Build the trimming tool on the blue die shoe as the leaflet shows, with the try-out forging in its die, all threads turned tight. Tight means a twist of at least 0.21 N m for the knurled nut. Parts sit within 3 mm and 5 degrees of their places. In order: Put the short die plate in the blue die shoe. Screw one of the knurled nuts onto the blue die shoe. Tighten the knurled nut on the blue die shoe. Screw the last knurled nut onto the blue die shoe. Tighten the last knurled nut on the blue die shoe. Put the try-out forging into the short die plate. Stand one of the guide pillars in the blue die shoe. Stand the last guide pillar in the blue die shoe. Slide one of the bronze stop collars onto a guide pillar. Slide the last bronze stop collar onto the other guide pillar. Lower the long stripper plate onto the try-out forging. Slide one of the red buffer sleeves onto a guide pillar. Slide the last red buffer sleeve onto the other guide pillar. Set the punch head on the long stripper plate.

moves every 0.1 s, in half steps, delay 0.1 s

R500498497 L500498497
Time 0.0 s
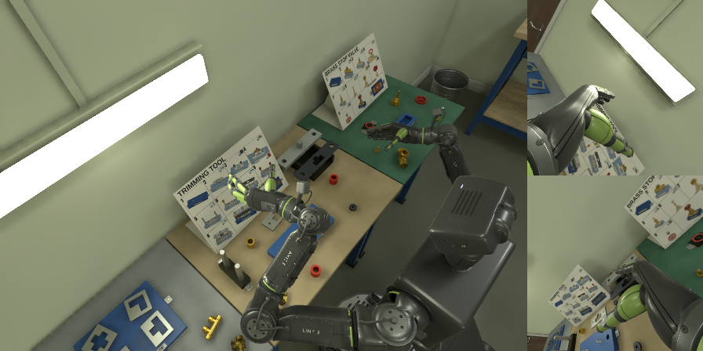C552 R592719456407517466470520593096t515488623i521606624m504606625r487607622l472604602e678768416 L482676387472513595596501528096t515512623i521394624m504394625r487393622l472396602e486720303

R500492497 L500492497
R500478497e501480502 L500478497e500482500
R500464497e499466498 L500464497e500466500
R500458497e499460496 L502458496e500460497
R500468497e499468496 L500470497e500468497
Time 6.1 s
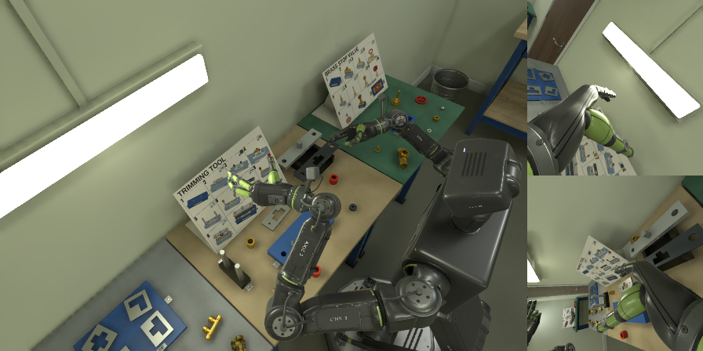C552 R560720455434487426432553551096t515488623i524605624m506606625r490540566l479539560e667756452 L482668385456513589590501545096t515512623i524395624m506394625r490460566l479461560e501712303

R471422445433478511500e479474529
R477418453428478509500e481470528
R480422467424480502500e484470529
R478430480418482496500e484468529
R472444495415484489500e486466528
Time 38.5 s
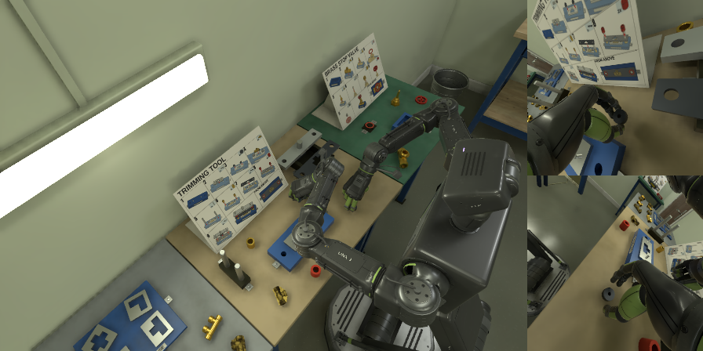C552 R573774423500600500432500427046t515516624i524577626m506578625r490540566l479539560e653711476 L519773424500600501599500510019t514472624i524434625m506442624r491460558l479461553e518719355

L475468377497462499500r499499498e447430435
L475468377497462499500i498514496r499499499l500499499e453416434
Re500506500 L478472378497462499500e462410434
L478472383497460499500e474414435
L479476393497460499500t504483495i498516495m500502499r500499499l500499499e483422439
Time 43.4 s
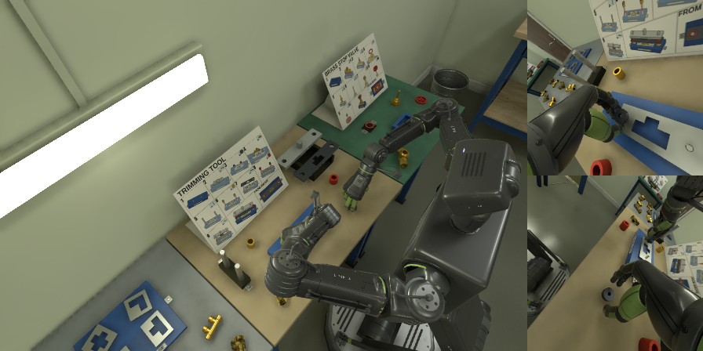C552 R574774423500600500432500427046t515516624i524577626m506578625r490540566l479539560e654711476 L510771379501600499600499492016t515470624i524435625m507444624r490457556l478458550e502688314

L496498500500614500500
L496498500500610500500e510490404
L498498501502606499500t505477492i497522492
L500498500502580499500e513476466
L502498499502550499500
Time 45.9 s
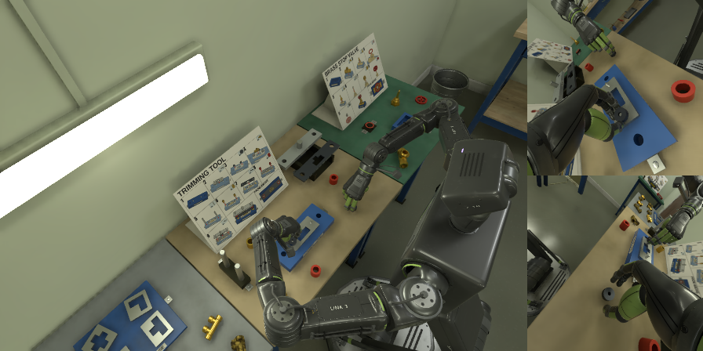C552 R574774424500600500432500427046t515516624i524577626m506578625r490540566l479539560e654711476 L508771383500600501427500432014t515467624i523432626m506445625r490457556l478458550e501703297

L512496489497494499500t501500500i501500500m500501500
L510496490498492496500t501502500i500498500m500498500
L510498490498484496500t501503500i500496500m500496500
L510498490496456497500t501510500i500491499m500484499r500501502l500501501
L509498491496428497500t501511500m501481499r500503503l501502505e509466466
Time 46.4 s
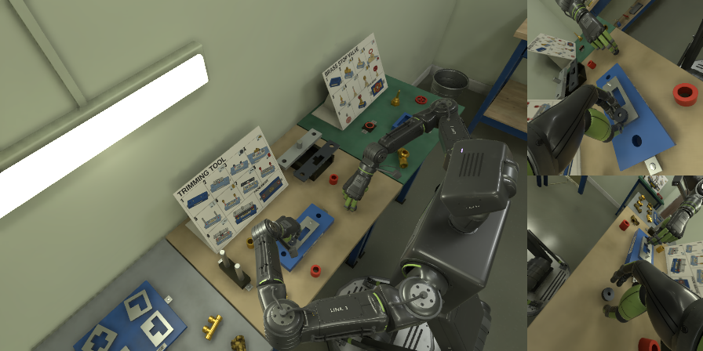C552 R573774423500600500432500427046t515516624i524577626m506578625r490540566l479539560e654711476 L509771382499600501432500426019t514470624i523429626m505443625r490457556l478458550e502702295

L508498494499426498500t500507500i500498499m501482499r500502506l500501504e510448476
L504496498502438499500i500504500m501493500r500501504l501502504e509448491
L502498499500446500500m500501501r500500503l500501504
L502498499499450498500m500505501r500500502l501501504e504474500
L505500497499450498500r500500502l500500503e501512488
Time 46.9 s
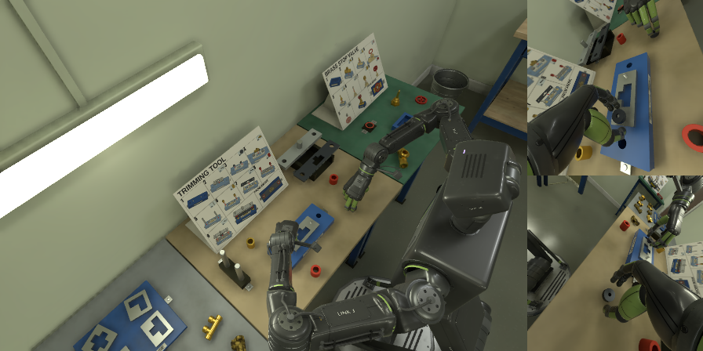C552 R573774423500600500432500427046t515516624i524577626m506578625r490540566l479539560e654711476 L510771381500600499490499401039t515479624i523427626m506425625r490460562l478461557e504689289

L505500497500446500500r500500502e498540483
L501498497501442502500r500500502l500500501e497552486
L499496498501440502500i500501500r500500502e495558496
L499496498500426500500
L499498498500410500500
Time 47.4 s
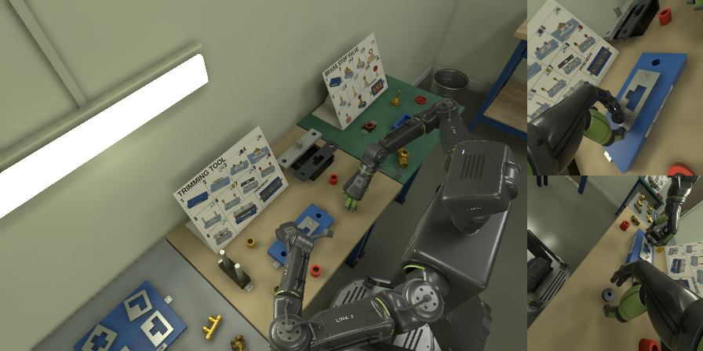C552 R574774423500600500432500427046t515516624i524577626m506578625r490540566l479539560e654711476 L510771380500600499536499407037t515479624i523427626m506428625r490460565l478461559e504700286

L502500499500402500500
L504498500500400500500
L506498499500398500500e491510605
L506500499498398501500
L504500498498398501500e505502606
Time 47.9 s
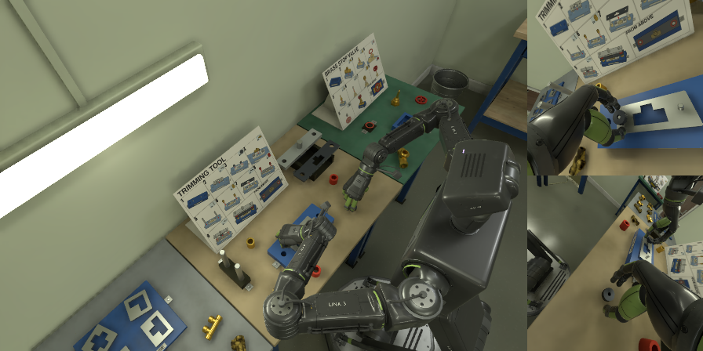C552 R573774423500600500432500427046t515516624i524577626m506578625r490540566l479539560e654712476 L510771380501600500598499480037t515479624i523428626m506428625r490460566l478461559e500707311

Re500500500 L505500497497398499500e512472603
L505498497497398499500e519444599
L504498498497404499500e524438587
L501498497497436499500e519456551
L501496497497476499500
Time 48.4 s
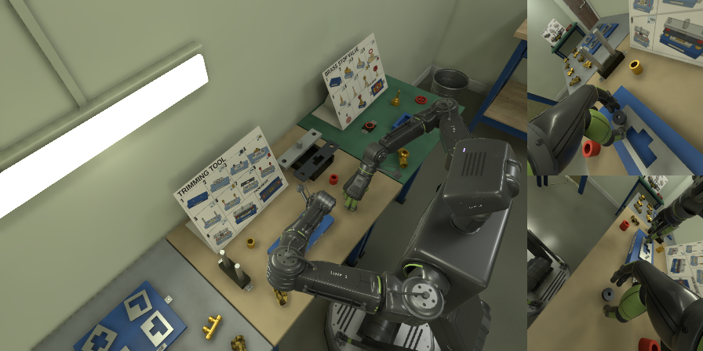C552 R574774423500600500432500427046t515516624i524577626m506578625r490540566l479539560e654712476 L511771380500600500577500564037t515479624i523428626m506428625r490460566l478461559e505696332

L502496495500494500500
hold
hold
L500500500
hold
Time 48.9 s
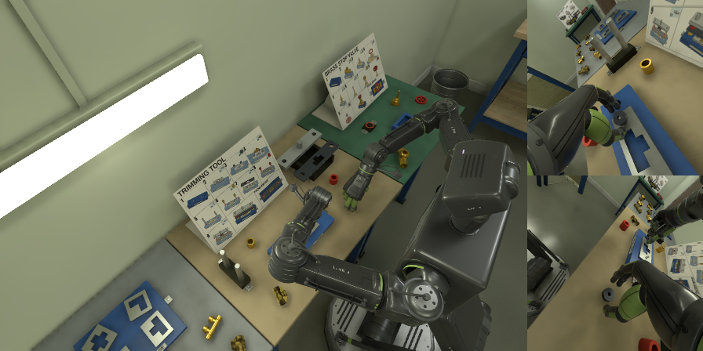C552 R574774423500600500432500427046t515516624i524577626m506578625r490540566l479539560e654712476 L511771380500600500573500568037t515479624i523428626m506428625r490460566l478461559e505696332

L501498497500502500500t500496500i500505500m500505500
L501498497500504500500e502492504
L501498497500506500500i500506500m500505500e503480501
L501498497500508500500t500497500i500506500m500505500e504480503
L501500497500508500500t500497500i500506500m500505500e502486499
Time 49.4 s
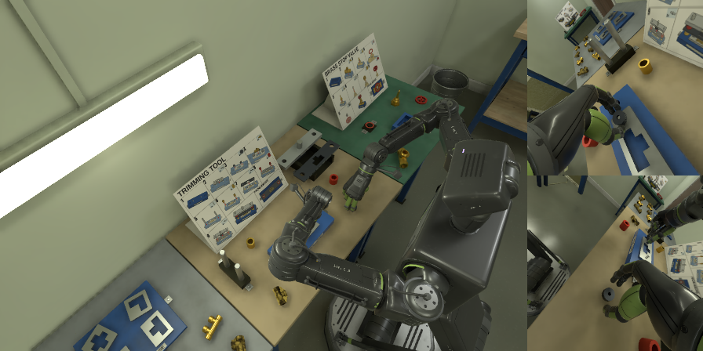C552 R574774423500600500432500427046t515516624i524577626m506578625r490540566l479539560e654712476 L511771380500600499575500566028t515476624i523433626m506433625r490460566l478461559e506693333

L501498497500506500500t500496500i500501499m500505500
L501498497500526500500t500501500i500500499m500505500
L499498498500570500500m500505500
L496498497502602499500t500496499i500505499m500501499
L496498497502614499500t501486497i499508498m500504497r500500498l500500498
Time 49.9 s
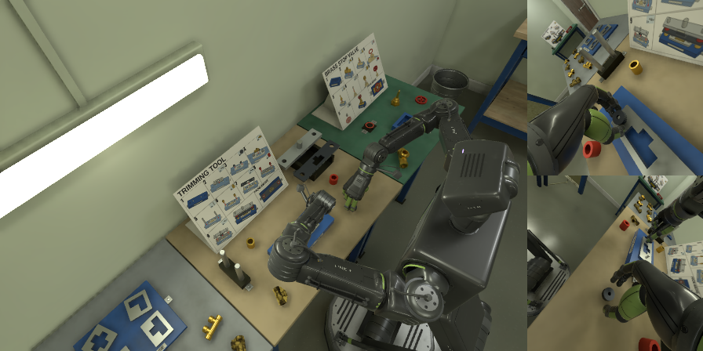C552 R574774423500600500432500427046t515516624i524577626m506578625r490540566l479539560e654712476 L511771380500600499590500543025t515476624i524434625m506439626r490460566l478461559e505691330

L499498498500614500500t502477494i499512497m500508496r500500497l501500497
L500498500500614500500t503475492i498514496m500510495e494486396
L500496500502614499500r500500497l501499497
L503496501502616499500i497515495m499510495r500500497e510486399
L503496501503600501500i497516495l500500498
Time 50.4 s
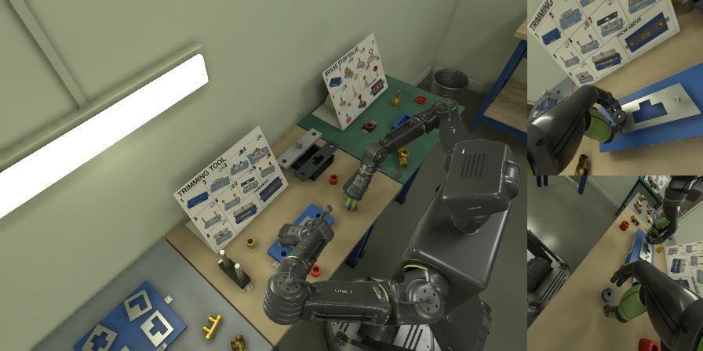C552 R573774423500600500432500427046t515516624i524577626m506578625r490540566l479539560e654712476 L510771380501600499574499433019t515471624i524434626m506440624r490460562l479460556e503686298

L504496500503572501500r500500497l500500498e512478467
L504496500502550499500
L504498500499542498500t502478493r500499497l500499498
L506498499499542498500
L505498497499540498500e510460527
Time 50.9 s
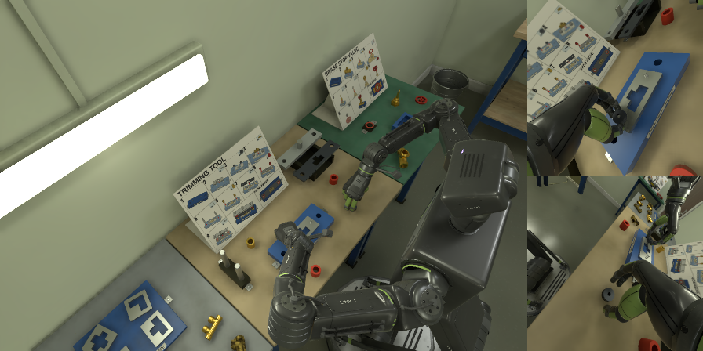C552 R573774423500600500432500427046t515516624i524577626m506578625r490540566l479539560e654712476 L509771381500600500527500404019t515471624i523434626m505440624r490460558l479460553e505681294

L505498497499536498500r499499499l500499499e504480516
L505496497500530500500e500498509
L504498498500528500500e493524490
L504498500500530500500i498518495r500499499l500499499
L505496497499530498500e486566469
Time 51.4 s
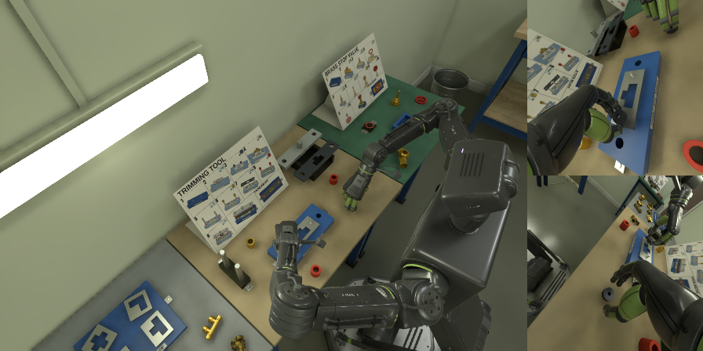C552 R574774423500600500432500427046t515516624i524577626m506578625r490540566l479539560e654712476 L509771381499600500492500400019t514471624i523434626m505440624r490458557l478459552e505681295

L505496497499530498500e488566474
L505498497499530498500
L505498497499540498500e490566494
L505496497497564499500
L505498497497582499500
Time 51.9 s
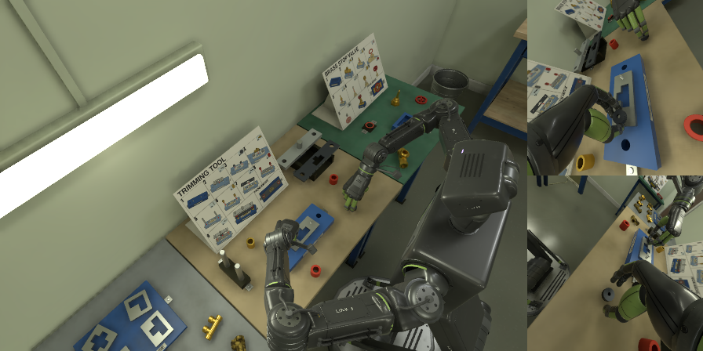C552 R573774423500600500432500427046t515516624i524577626m506578625r490540566l479539560e654712476 L509771382499600500464500407019t514471624i524434626m505440624r490458556l478458551e503694290

L505498497499598498500
L504498495499608498500i497518493m501510496r500499500
L504498495497614499500e495520605
L503498494497616499500
L501498493497616499500e509502609
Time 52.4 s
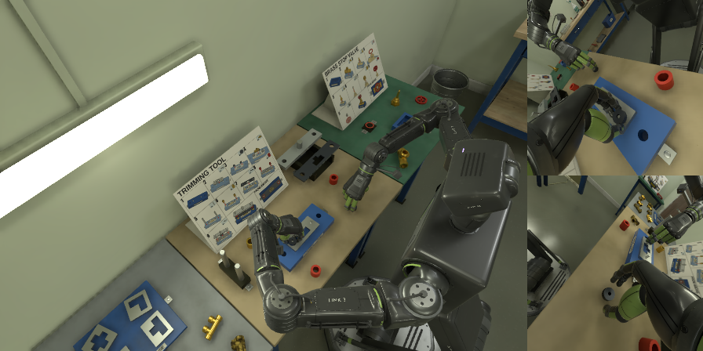C552 R574774424500600500432500427046t515516624i524577626m506578625r490540566l479539560e654711476 L510771382499600501402500482019t514471624i524434626m506440625r490457556l478458551e501705314

L500498491496616500500e517486607
L498498492496616502500e521482593
L496498493496612502500e521490573
L494498492496576502500t505478492e515492549
L494498494496530502500e507498521
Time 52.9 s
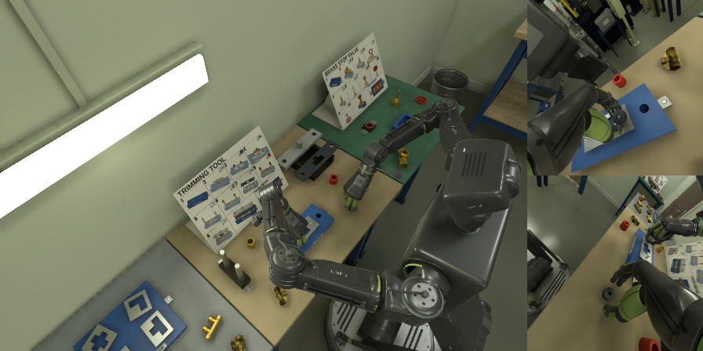C552 R574774423499600500432500427046t515516624i524577626m506578625r490540566l479539560e654711476 L511771382501600501430500571019t513471624i524434626m506439625r490457556l478458551e504703332

Le503502510
L493498495498500501500
hold
Lt506481494i498514495m499509496
L494498494499496503500t502492498i499506498m500504498
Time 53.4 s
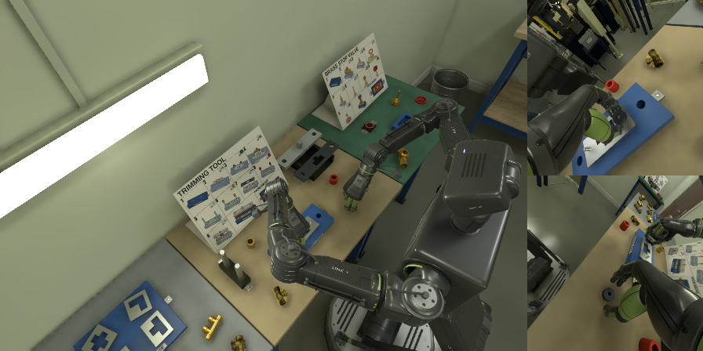C552 R574774423499600500432500427046t515516624i524577626m506578625r490540566l479539560e654712476 L511771382501600500440501580019t513471624i524435625m506439625r490457556l478458551e505703334

L499498494499494503500t500501500i500499500m500499500
L500496496498490501500t500503500i500497500m501497500
L500496496498486501500t501504500i500495500m500495500
L498498496500452500500t502507500i500492500m500489500r500502503l501502502
L500498496500412500500t502505500i500496500m500489500r500503504l500501502e486508453
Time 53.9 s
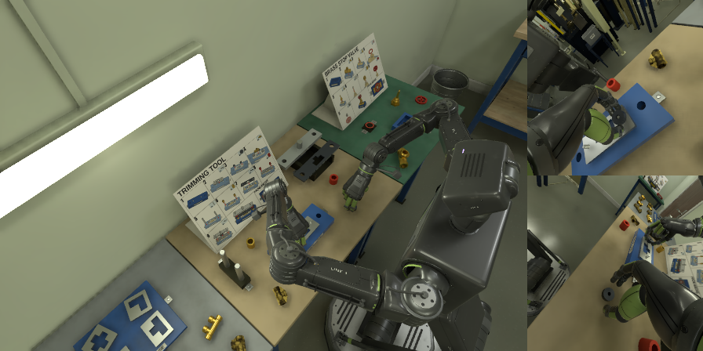C552 R573774423500600500432500427046t515516624i524577626m506578625r490540566l479539560e654712476 L511771382500600500435500576026t513474624i524431625m506436625r490457556l478458551e505703333

L500498496499390498500m500493500r500502506l500501504
Re497500499 L501496497499384498500m500499500l500501503e484500415
L499496498499384498500t501500501l501503504
L499496498502384499500r500500502l501502503e494492401
L500498496502382499500r500500502l501501503
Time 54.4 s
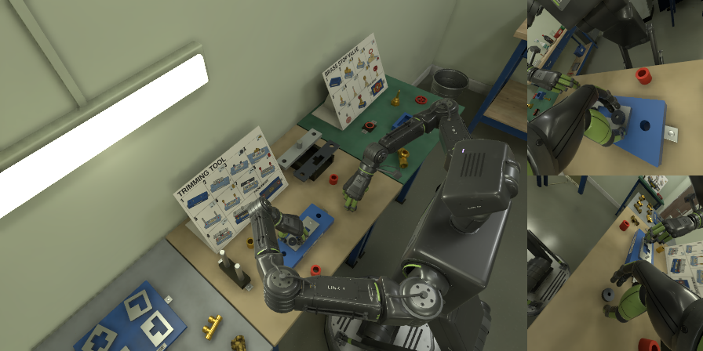C552 R573774423500600500432500427046t515516624i524577626m506578625r490540566l479539560e654712476 L510771382499600499402499480037t515479624i524427625m506427625r490459562l478461556e500703308

L501496497502384499500r500500502e508478405
L501496497501400497500r500500502
L504496498501418497500r500500502l500500501
L504498498502428499500e511458469
L504498498502436499500l500499501
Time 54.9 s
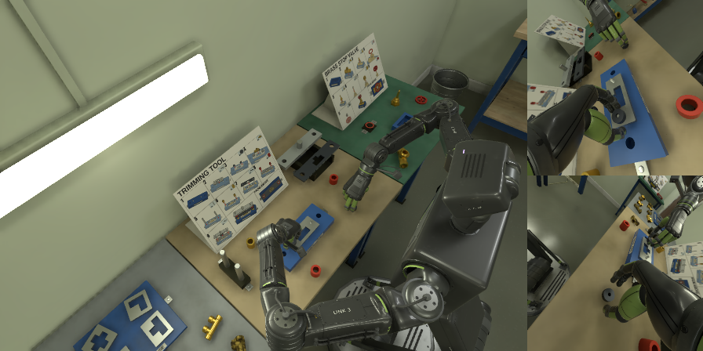C552 R574774423500600500432500427046t515516624i524577626m506578625r490540566l479539560e654712476 L510771381500600499451499413037t515479625i524427625m506427625r490460565l479462559e502698292

L504496498500446500500
L504498498500452500500
L503498496500456500500e505478504
L503498496499456498500e499520485
L504498498500448500500e495552478
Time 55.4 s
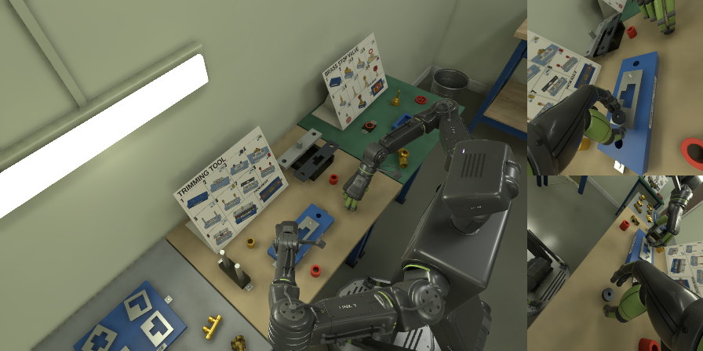C552 R574774423500600500432500427046t515516624i524577626m506578625r490540566l479539560e654712476 L510771381500600499499499400037t515479625i524427625m506427625r490460566l479461560e505686291

L501498497500434500500e493572483
L498498496501424502500e492578493
L499498498501414502500
L502498499500400500500
L503496501500392500500
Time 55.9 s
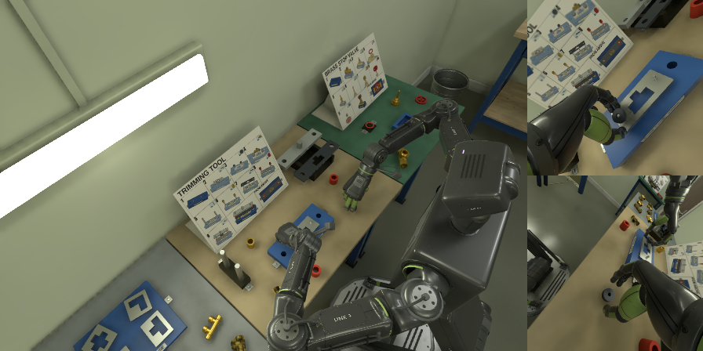C552 R573774423500600500432500427046t515516624i524577626m506578625r490540566l479539560e654712476 L510772380501600499559499419037t515479625i524427625m506427625r490460566l479461560e503702289

L504500500498390501500e488512613
L504500500498388501500e497506622
L504498500498384501500e505500620
Re500502500 L507500496497384499500e515470612
L507500496497384499500e524440608
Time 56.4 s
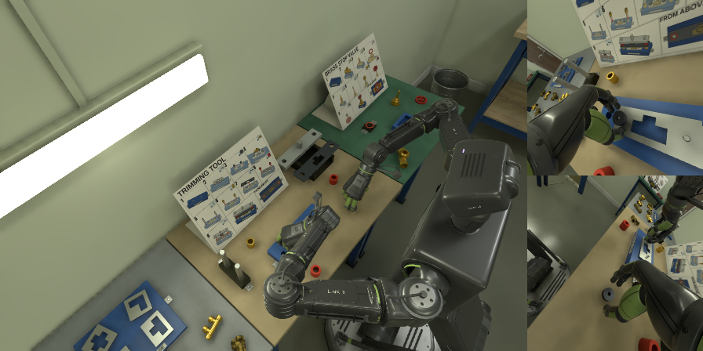C552 R573774423500600500432500427046t515516624i524577626m506578625r490540566l479539560e654712476 L510771380501600501599499510037t515479625i524427625m506427625r490460566l479461560e501706317

L504496498497406499500e526436582
L502496499497450499500
hold
hold
hold
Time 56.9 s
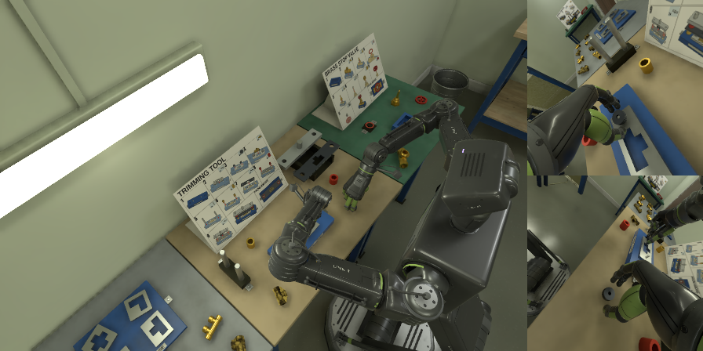C552 R574774424500600500432500427046t515516624i524577626m506578625r490540566l479539560e654712476 L511771380500600499573500568037t515479625i524427625m506427625r490460566l479461560e505696333

L501498497500504500500t500494500i500505500m500504500
L503498496500506500500
L503498496500506500500t500494500i500505500m500505500
L501498497500508500500t500494500i500505500m500505500
L498498496500508500500t500500499i500505500
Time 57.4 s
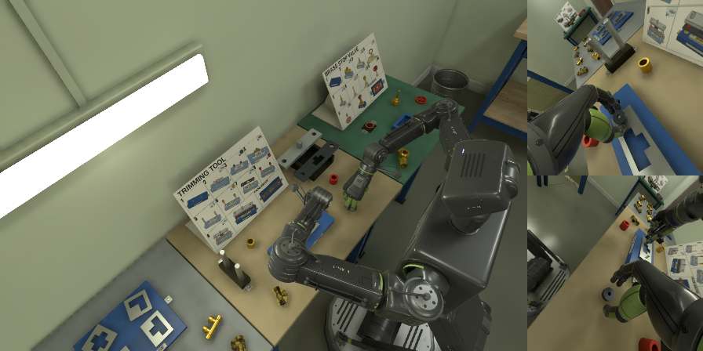C552 R574774423500600500432500427046t515516624i524577626m506578625r490540566l479539560e654712476 L511771380501600499575500566028t515474625i524432625m506431625r490460566l479461560e505695332

L498498496500514500500i500501500m500505500
L498500496500552500500t500500499m500505500e497482481
L497500499500592500500
L499498498502610499500t499500500m500505500e489472429
L498498496502612499500t500491498i499506498m500503498r500500499l500500499
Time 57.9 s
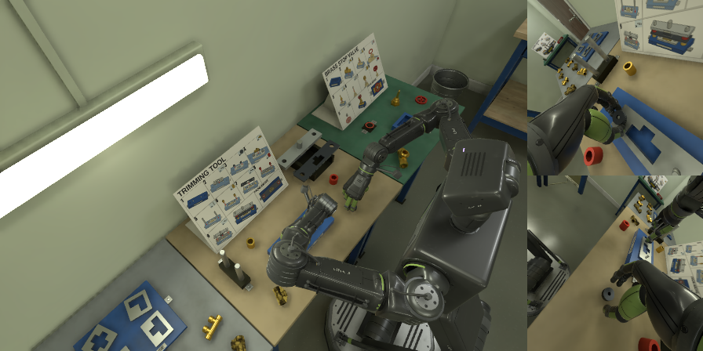C552 R574774424500600500432500427046t515516624i524577626m506578625r490540566l479539560e654712476 L511771380500600499595500531025t515475624i524433626m506438625r490460566l479461560e504692327

L499496498503612501500t501482495i498511497m500507496r500500497l500500497e493482399
L498496501503614501500t502475492i498514496m500509495
L501496502500614500500i498514496r500500497l501500497e507486399
L503496501500612500500i498515496m499510496r500500497l501499498
L503494501503586501500t503478493l501499498e513478448
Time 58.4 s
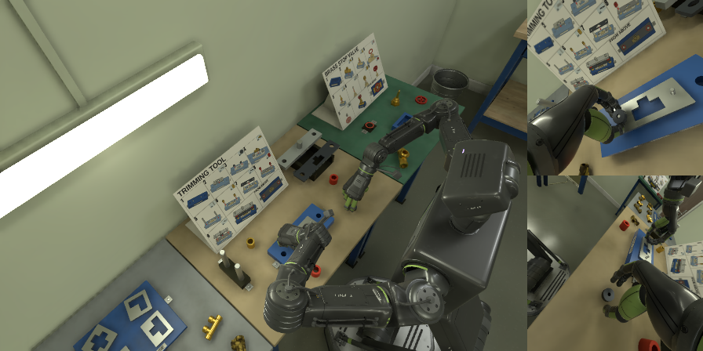C552 R573774423500600500432500427046t515516624i524577626m506578625r490540566l479539560e654712476 L510772380500600498573499432020t515471624i524434625m506440624r490460563l479461557e503687300

L504496500502560499500i498516495r500500497l500500498
L505496502499548498500l500500498
L507496501499546498500r500500497l500500498
L506498499501544497500e512456526
L506496499501538497500r500499498l500499498e507474521
